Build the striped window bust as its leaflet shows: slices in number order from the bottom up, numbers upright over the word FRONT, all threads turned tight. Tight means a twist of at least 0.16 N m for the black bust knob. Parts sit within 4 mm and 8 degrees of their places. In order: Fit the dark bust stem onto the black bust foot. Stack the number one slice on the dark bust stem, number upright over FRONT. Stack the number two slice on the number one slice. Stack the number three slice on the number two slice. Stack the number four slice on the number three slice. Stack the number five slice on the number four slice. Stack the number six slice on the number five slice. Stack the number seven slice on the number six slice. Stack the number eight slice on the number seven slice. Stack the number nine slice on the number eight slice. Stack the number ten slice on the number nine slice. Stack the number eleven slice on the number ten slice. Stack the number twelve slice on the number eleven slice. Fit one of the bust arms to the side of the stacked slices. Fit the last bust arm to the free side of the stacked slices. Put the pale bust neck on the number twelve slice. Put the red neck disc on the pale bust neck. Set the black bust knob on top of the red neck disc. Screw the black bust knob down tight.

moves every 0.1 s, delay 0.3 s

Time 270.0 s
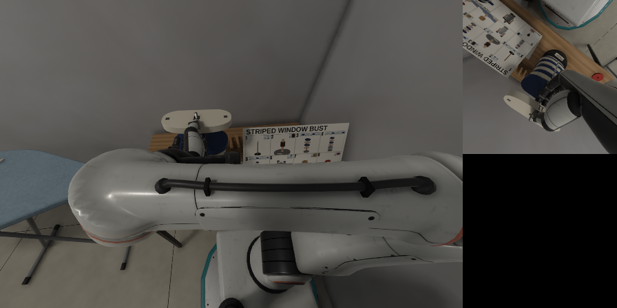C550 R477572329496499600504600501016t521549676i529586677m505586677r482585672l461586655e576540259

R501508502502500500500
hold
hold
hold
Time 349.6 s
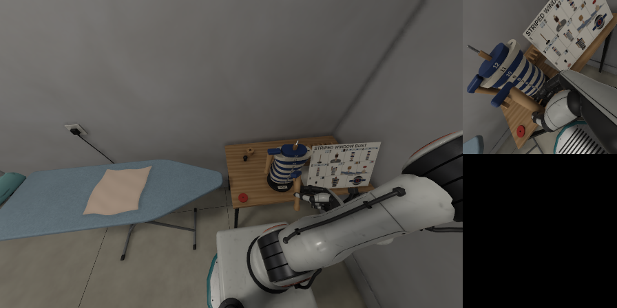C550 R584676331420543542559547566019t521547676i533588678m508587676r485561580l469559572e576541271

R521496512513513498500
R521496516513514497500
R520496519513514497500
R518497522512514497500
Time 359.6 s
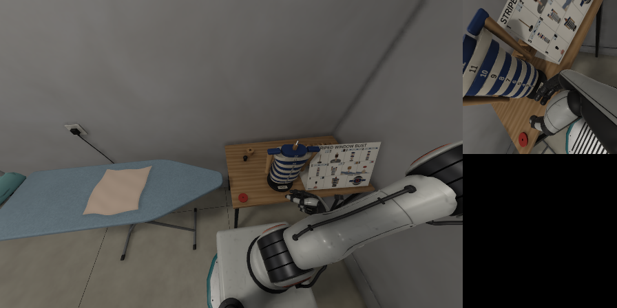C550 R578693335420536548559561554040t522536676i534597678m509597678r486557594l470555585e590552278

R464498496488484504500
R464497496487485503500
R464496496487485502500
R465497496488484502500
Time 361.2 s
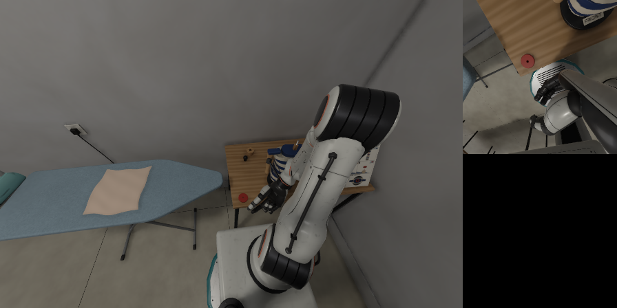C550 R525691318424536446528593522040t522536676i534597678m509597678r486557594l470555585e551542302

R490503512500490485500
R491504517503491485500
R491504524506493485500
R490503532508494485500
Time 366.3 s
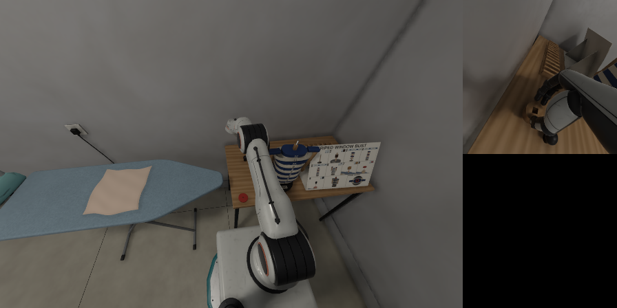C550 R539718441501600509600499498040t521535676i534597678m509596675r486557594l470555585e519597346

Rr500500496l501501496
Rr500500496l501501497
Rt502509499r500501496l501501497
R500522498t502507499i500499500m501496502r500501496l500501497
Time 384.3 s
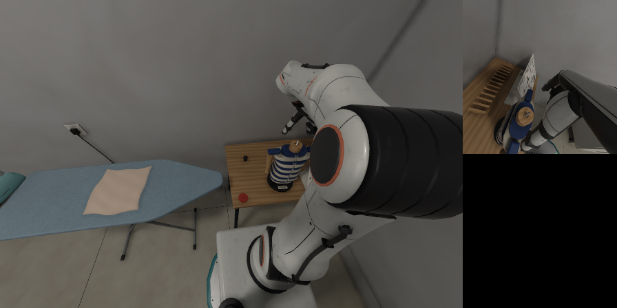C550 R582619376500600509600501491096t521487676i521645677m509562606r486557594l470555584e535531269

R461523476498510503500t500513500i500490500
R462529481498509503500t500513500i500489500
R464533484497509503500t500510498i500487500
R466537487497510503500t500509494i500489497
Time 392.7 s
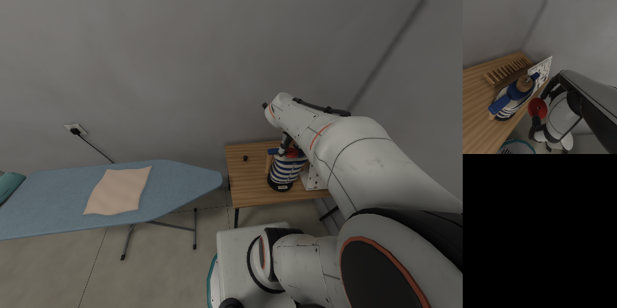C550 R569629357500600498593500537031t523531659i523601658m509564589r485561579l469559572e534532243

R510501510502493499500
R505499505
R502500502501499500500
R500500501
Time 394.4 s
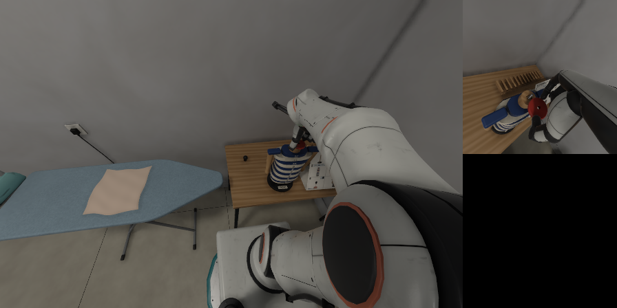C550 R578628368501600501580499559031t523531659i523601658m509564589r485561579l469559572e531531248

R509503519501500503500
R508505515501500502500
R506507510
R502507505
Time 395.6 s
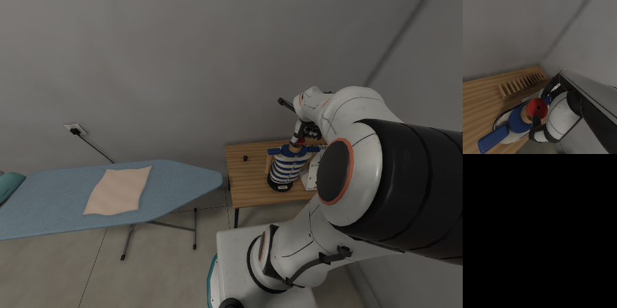C550 R583633379495600501580503560031t523530658i523601657m509564589r485561579l469559572e535530262

R500500501
R500501500
R500502499
hold
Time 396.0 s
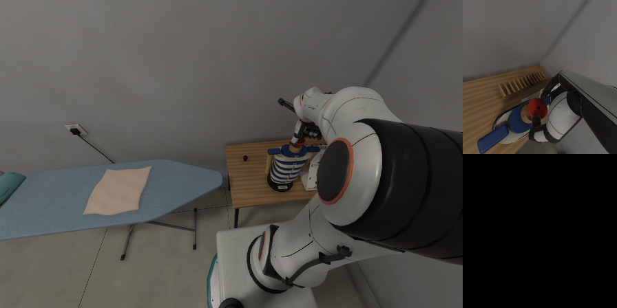C550 R584634379495600501580503559031t523530659i524601657m509564589r485561579l469559572e535530262

hold
hold
R500502500
R500506500
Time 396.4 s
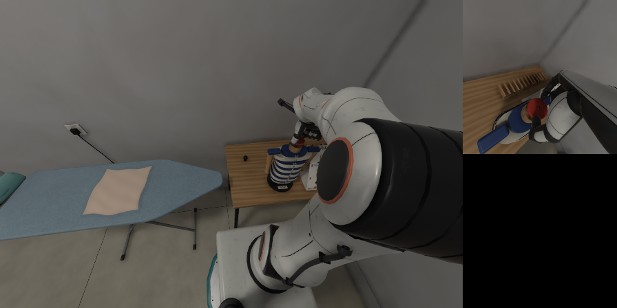C550 R584634379495600501580503559031t523530659i524601657m509564589r485561579l469559572e535530262

R500509500
R500510499
R500508499
R500505500
hold
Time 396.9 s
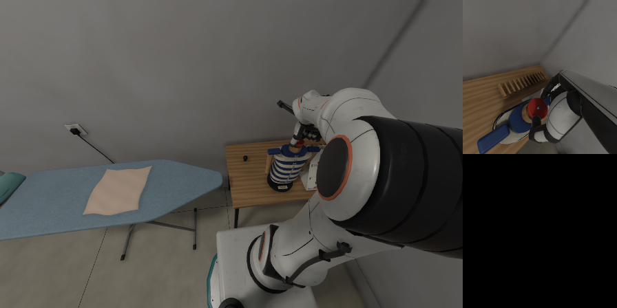C550 R584637379495600501580503560031t522530659i524601657m509564589r485561579l469559572e535530264

hold
Rt501504499i500498500
Rt500501500i500499500
Rt500499501i500500501
Rt498499503i500501503
Rt500497505i499502505
Rt501497506i499503506
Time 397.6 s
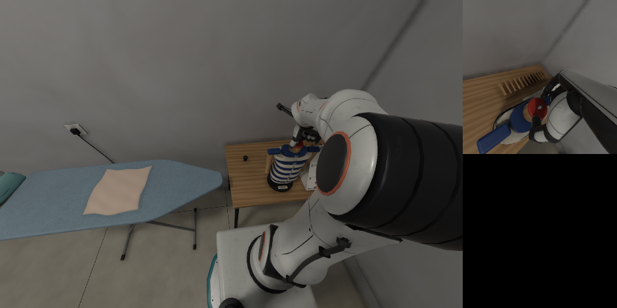C550 R584639379495600501580503559033t522529660i523601659m509564589r485561579l469559572e535530264

Rt500495509i499506511m500499502r500499502l500499502
Rt499494513i500507516m500499508r501496505
Rt500497510i500504511m500499508r500498508l501497507
Rt501498505i499503504m500500509r500499505l501499505
Rt503500501m500499508r500500503l502497505
Rt502498500m500499507r500500503l501498504
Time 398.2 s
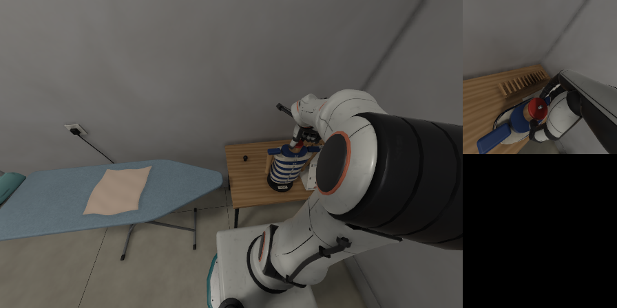C550 R584639379495600501580503559043t522522671i522610674m509563592r486559582l468558574e536530265

Rr500500503
Rt497499500r500500503l500500502
Rt497500500r500500503l500501502
Rr500500503
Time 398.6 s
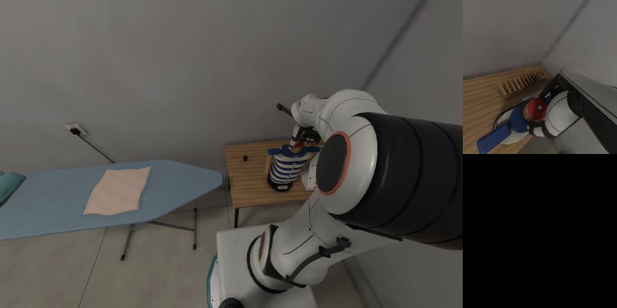C550 R584639379495600501580503559046t524521677i521613678m509562603r486557588l470555580e535530265

R500499499l501501502
R500496499m500500501
R500492499
R500485500
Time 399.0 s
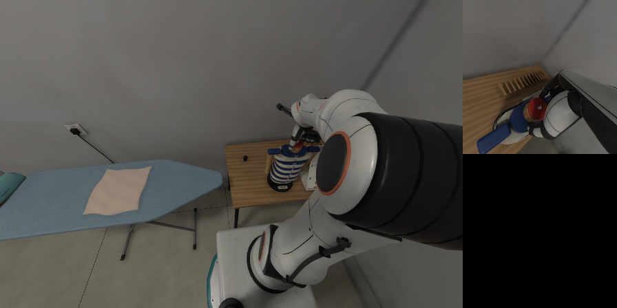C550 R584639379495600501580503559047t521520677i521613678m509562605r486558592l469555583e535530264

R500480500
R500476500
R500477499
R500485499
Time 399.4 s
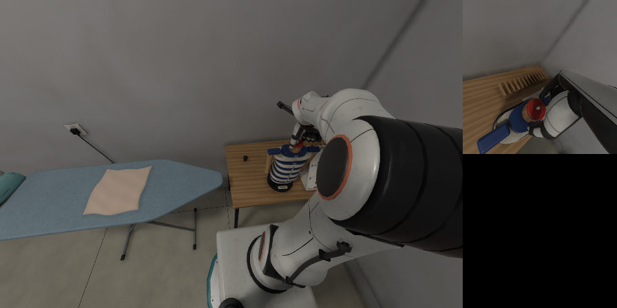C550 R583636379495600501580503559047t521520677i521613678m509562606r486558593l470556584e535530263

R500494499
R500498500
hold
hold
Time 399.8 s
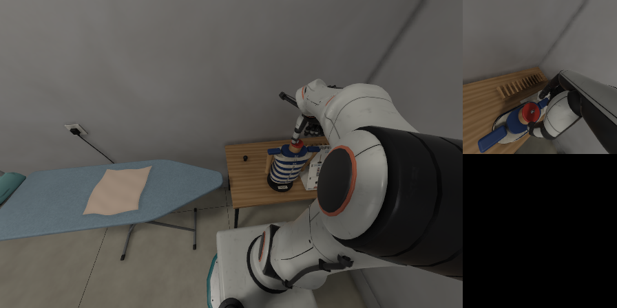C550 R583627379496600501580503559047t521520677i521613678m509562606r486558593l470556584e534530260

hold
Rt500496501i502506502m499500506
Rt500486502i505512502m498502528
Rt501477501i508526501m498531558
Rt501475499i508524499m500576561
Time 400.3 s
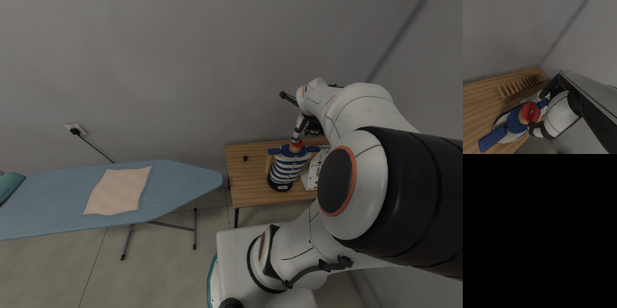C550 R583627379495600501580503559047t521519677i521613678m509562606r486558593l470556584e534530260

Rt500479497m502572538
Ri505509498m502550511
Rm501521500
hold
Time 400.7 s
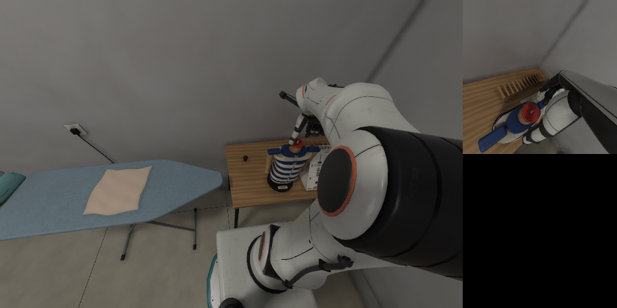C550 R583627379495600501580503559115t522492677i530642679m507615675r486558593l470556584e534530260

hold
hold
Rm500501500
hold
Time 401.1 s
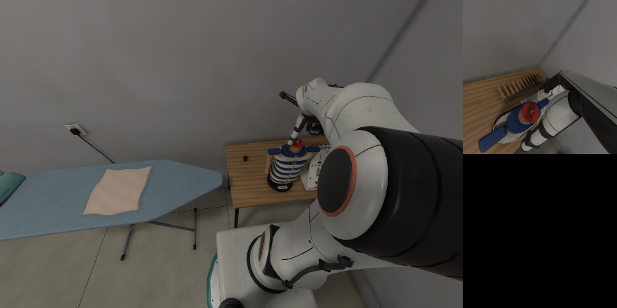C550 R583627379495600501580503559136t521484675i534647678m509649678r486558593l470556584e534530260

hold
R495496508499496500500t500509501i500496500m500496500
R488493518498492499500t500514501i500491500m500490500
R481492528497488499500t500515501i500490500m500488500
R477494532495485499500t500513500m500488500
R475500531494483500500t500513500i500493499m500488500
R475508527494483500500t500514500i500490500m500488500
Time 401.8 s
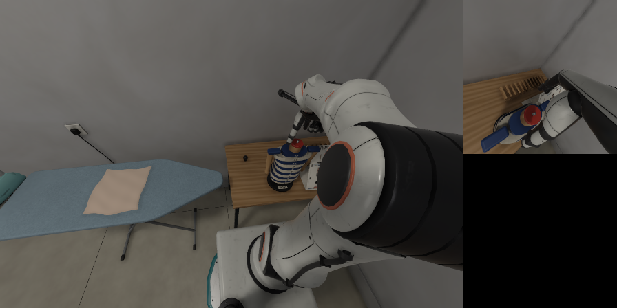C550 R581625383496600499577504564128t522493676i533640680m509644678r486558593l470556584e535530262

R476515523494483500500t500514500i500489500m500488500
R477519520494483501500t500511500i500489500m500488500
R478524517493484501500t500510500i500489500m500488500
R479527515493484501500t500509500i500489500m500488500
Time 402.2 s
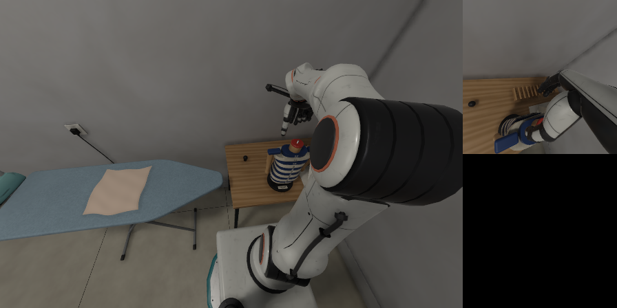C550 R571625395499599489559510580097t522511676i533629678m509628678r486558593l470556584e537531274

R480530513493484501500t500508500i500488500m500488500
R480531512493484501500t500507500i500488500m500489500
R480532511494484501500t500501500i500494500m500495500
R481533510494483501500t500502500i500495500m500497500
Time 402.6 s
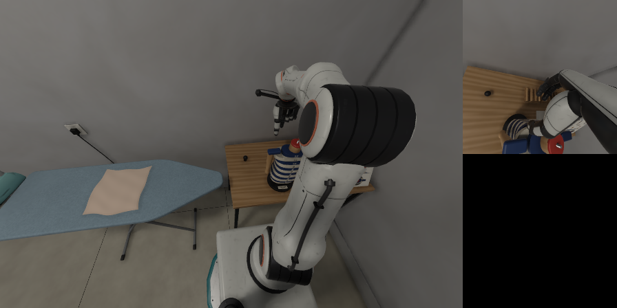C550 R561635403503597477538520590068t522524677i533614678m509612678r486558593l470556584e538534287

R482533510494484501500t500499500i500498500
R481534511494484501500t500504499i500497499m500497499r500500498l500500498
R481533511495483501500t500499500i500499500m500499500r500500501l500500501
R481532511495483501500t500503500i500498500m500498500r500499500l500500499
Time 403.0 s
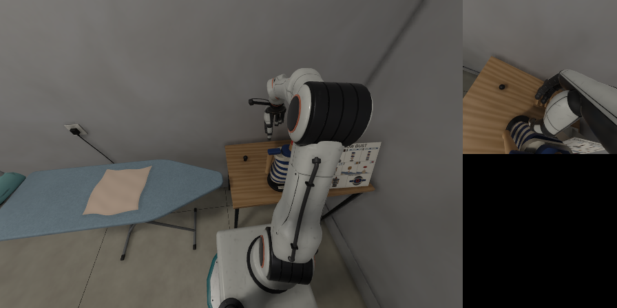C550 R553649408509594467514531594052t522529677i533603678m509603678r486558593l470556584e538540301

R481532511496483501500t500500501i500500501m500501500r500500501l500500501
R481531512496483502500t500501500m500501500
R480531512497483502500i500501500
R479530513497483502500
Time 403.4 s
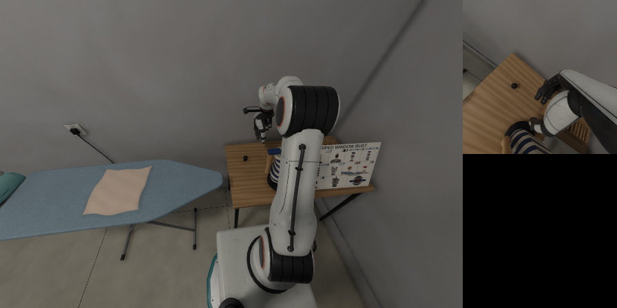C550 R545664413518590461489541591049t522531676i533601678m509600678r486557593l470556584e537548314

R479530512497482501500
R480530511497482501500
R480530510498483502500
R481531509498483503500
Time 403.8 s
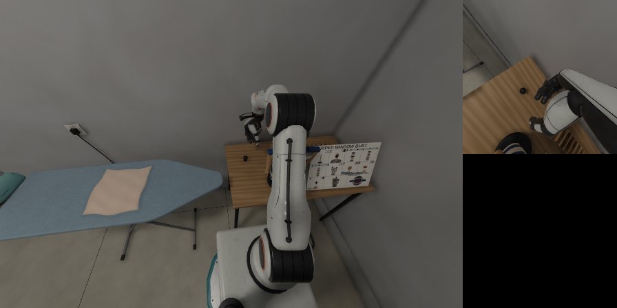C550 R537677419526588461466546582048t522532676i533601678m509601678r486557594l470556585e535559326

R482531507498483502500
R484528505498485502500
R489520503499490502500
R494511501499494501500
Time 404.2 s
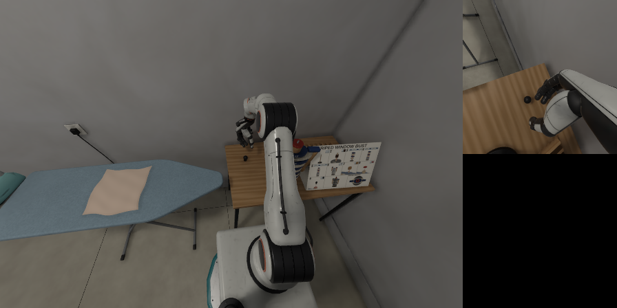C550 R528690424535587465444549567048t522532676i533601678m509601678r486557594l470556585e531571335

R497504500500497501500
R499502499
hold
hold
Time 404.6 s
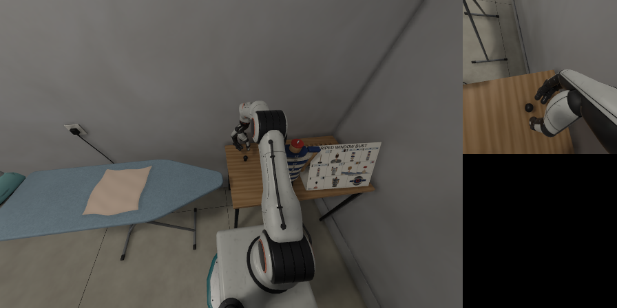C550 R523700426540586468433551554048t522532676i533601678m509601678r486557594l470556585e529580340

hold
hold
hold
R501498499
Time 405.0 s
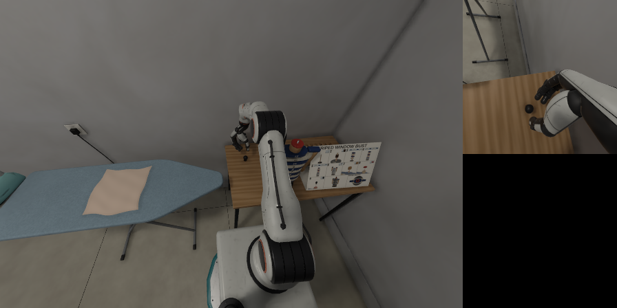C550 R523700426539587469432550554048t522532676i533601678m509601678r486557594l470556585e529580340

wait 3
R502506499
R503514498
R504526497
R505533496
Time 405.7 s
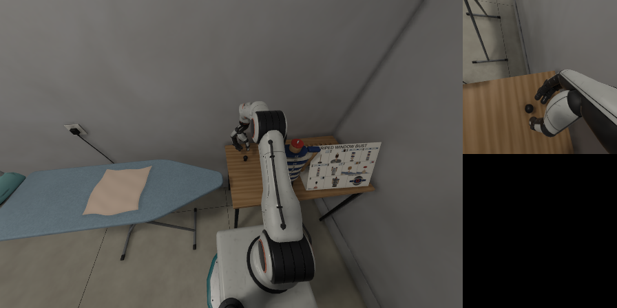C550 R523700426539587469432550554048t522532676i533601678m509601678r486557594l470556585e529580340

R506532495
R506525495
R505518496
R504513496
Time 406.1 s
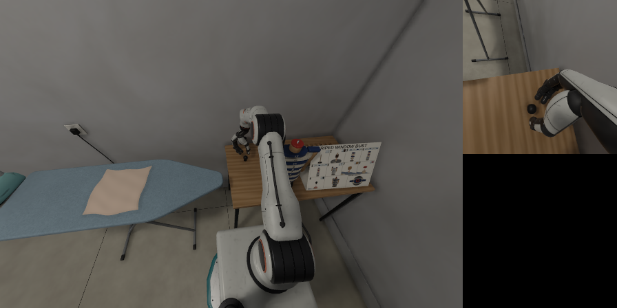C550 R524711425539586468432550554048t522532676i533601678m509601678r486557594l470556585e529585342

R503508497
R502505498
hold
hold
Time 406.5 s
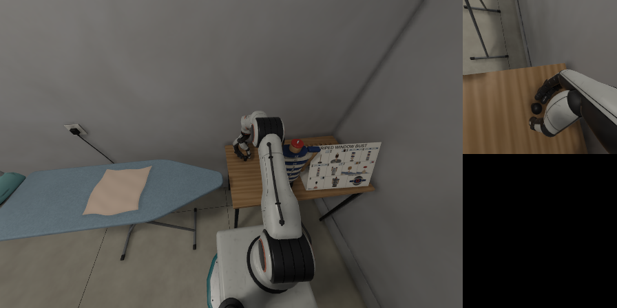C550 R526720424539586469432550554048t522532676i533601678m509601678r486557594l470556585e530589344

hold
R500499499
Rt500502500i500496500m500498500
Rt500508500i500491500m500492500
Rt500511500i500487500m500488500
Rt500511500i500494500m500489500
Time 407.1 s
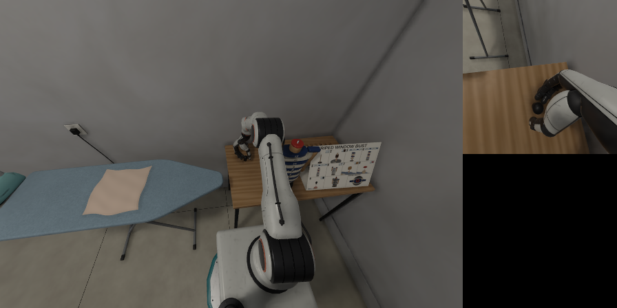C550 R527721423539587469432550554048t522532676i533601678m509601678r486557594l470556585e531590344

Rt500503500i500495500m500495500
Rt500498500m500499500
Rt500502499i500496499m500498499r500500499l500500499
Rt500507498i500496498m500497498r500500496l501500496
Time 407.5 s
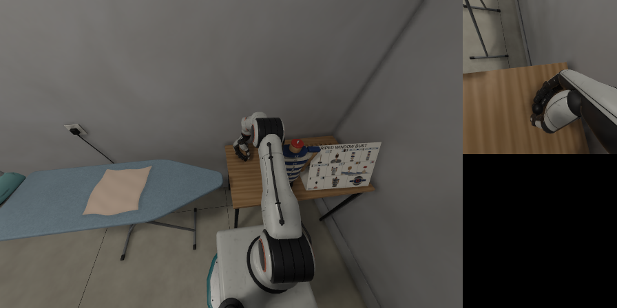C550 R527721423539587469432550554027t522542677i533590678m509590678r486557594l470556585e530590344

Rt500505499i500498499m500498499
Rt500505499r500500496l501501496
Rm500498499r500500496l501501496
Rt501506499i499497500m500497499r500500496
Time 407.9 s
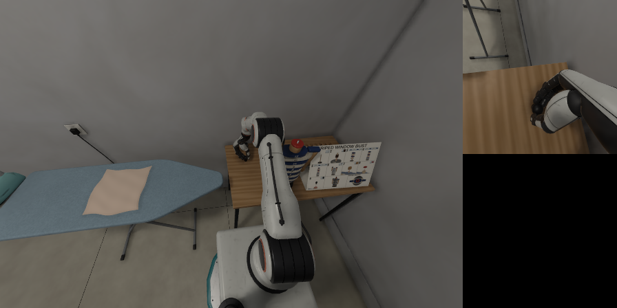C550 R527721423539587469432550554025t522542676i534587678m509589678r486557592l470556583e530590344

Rr500501496l500501497
R500496499m500496499r500501496l500501497
R500491499
R501484499r499501497l500501497
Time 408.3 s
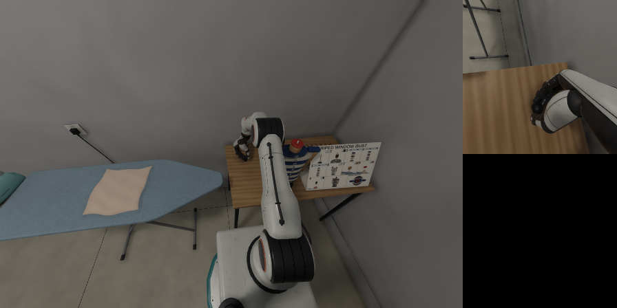C550 R527721423539587469432550554025t522542676i534587678m509589678r486557587l470557578e530590344

R501478499500499500500
R503471498499498500500
R507465495499496500500r500502499l500501499
R513459491499492500500t500506499i500496499r500502499
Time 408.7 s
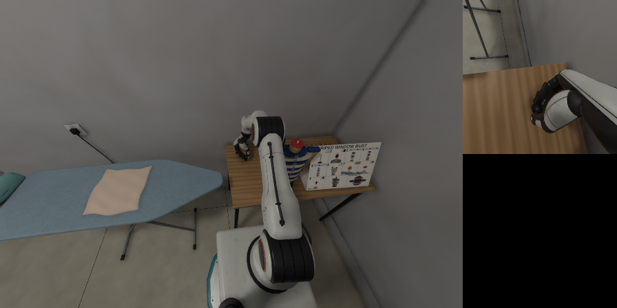C550 R527718423539587469432550554024t522543676i534587678m509589678r486558582l470558574e531587343

R518455486498489500500t500507498r500502498
R521454484497488500500t501508498i499495498m500495498
R523455482497488500500t501509498
R523456481497489500500
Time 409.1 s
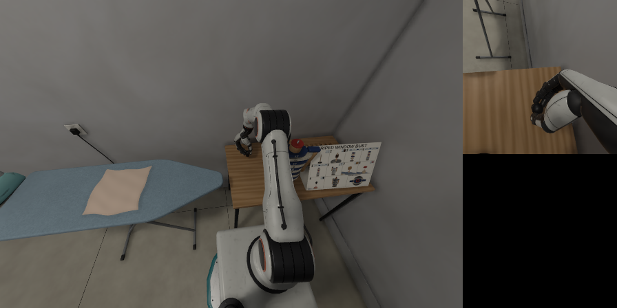C550 R530703421541587472428550549024t522542676i534587678m509589678r486560581l469559573e532577339

R522455481498489500500
R522453482498488499500
R520453482498488499500
R518452483498489500500
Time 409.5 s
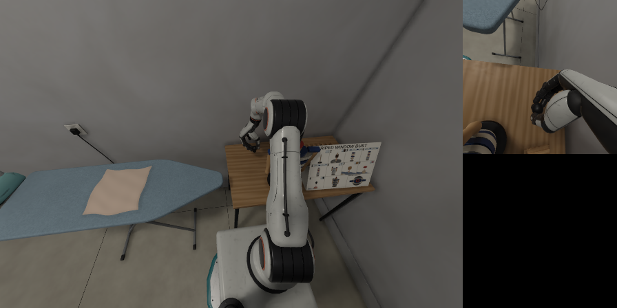C550 R539684415545587479420550534024t522543676i534587678m509589678r486561580l469559572e536564330

R518452483499489500500
R517451484499489500500
R516451483499489499500
R516452483500490499500
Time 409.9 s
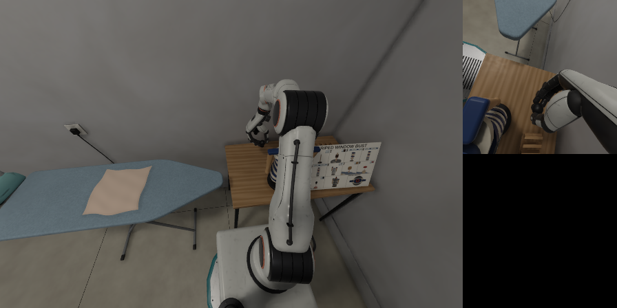C550 R548664408548587487415550519024t522543676i534587678m509589678r486561580l469559572e539552319

R518452481500489500500
R522454478499489500500
R525459476499489499500
R530468473499489499500
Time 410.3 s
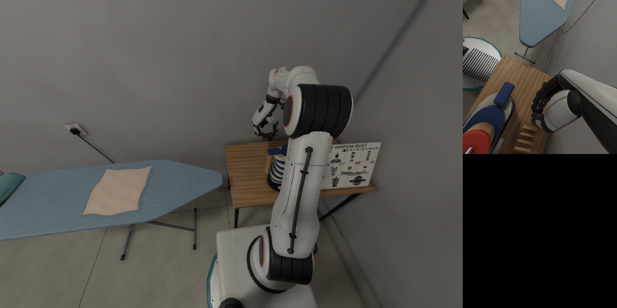C550 R555643402550587498413550505024t522543676i534587678m509589678r486561580l469559572e540544307

R533477470498490499500
R527486475498493499500
R518492484498496499500
R510497492498498499500
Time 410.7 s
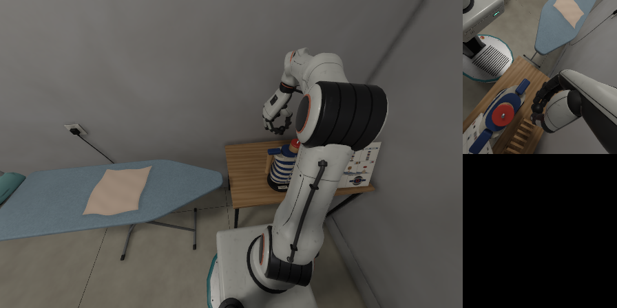C550 R566625392549587508414550490024t522543676i534587678m509589678r486561580l469559572e541537295

R504499496
R501499498t501507498i499497499
Rt501506499m500496499
hold
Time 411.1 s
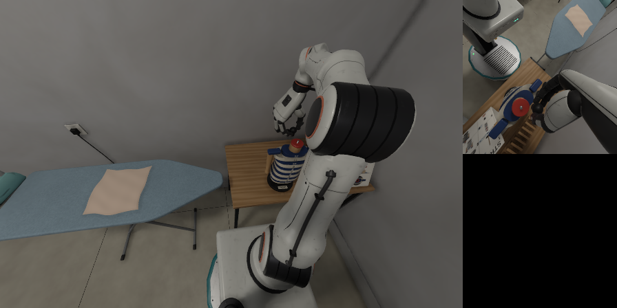C550 R574621385548587512415550482024t522543676i534587678m509589678r486561580l469559572e542535290

hold
Rr499500500
hold
hold
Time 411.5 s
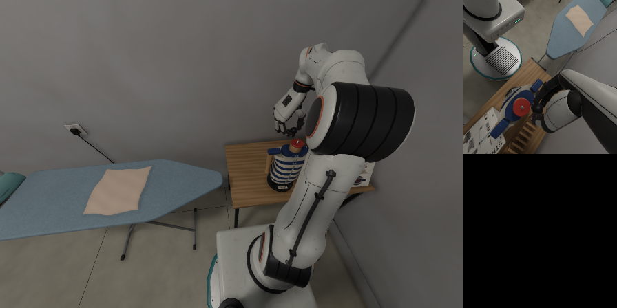C550 R574621384549587511415550482024t522543676i533587678m509589678r486561580l469559572e542536290

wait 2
R503499497
R507500494500500502500
R512501489501500504500
R516501486501500504500
R516503486501500504500
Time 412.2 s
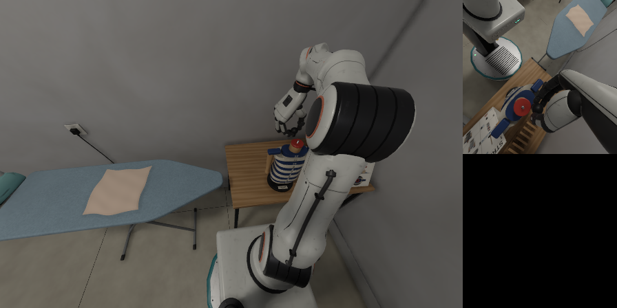C550 R575621384548587511415550482024t522543676i533587678m509589678r485561580l469559572e542536290

R512505489501500503500
R506506495500500502500i500498499
R502505498
R499503499
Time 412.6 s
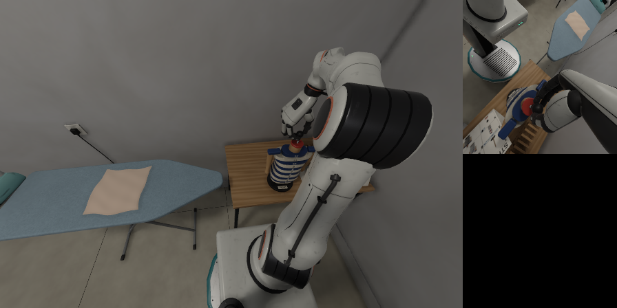C550 R581623379543590512412544483024t522543676i533587678m509589678r485561580l469559572e544535287

R498501498
R500500497
R501501497
R501501499
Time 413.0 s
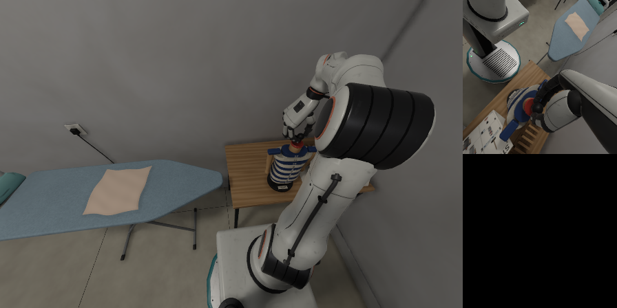C550 R582625378542590512412543482024t522543676i534587678m509589678r485561580l469559572e545535287

R501501500
R501501501
R500500501
R500501499t500506498i499496499
